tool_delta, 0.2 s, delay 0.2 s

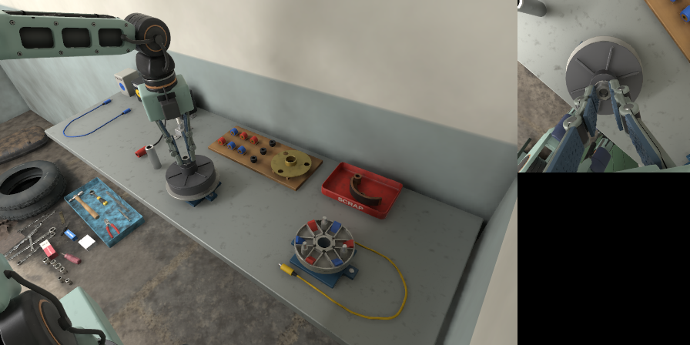R -229 470 596, -1 100 0, 92 1 38, 18. Camera 588, -7 68 73, 99 10 0

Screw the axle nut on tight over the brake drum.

R501501502500500501511
